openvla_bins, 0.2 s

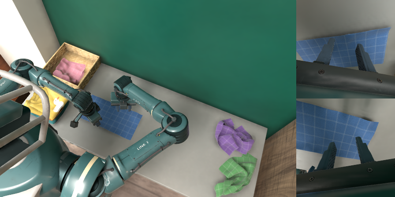R -116 49 1156, -8 50 86, 100 -2 10, 43. L -251 101 1136, 3 44 90, -67 -66 34, 46. Base. Camera 1911, 5 -48 -88

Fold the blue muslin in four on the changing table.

120 119 135 125 140 148 99 136 132 131 128 117 108 107 128 128 128
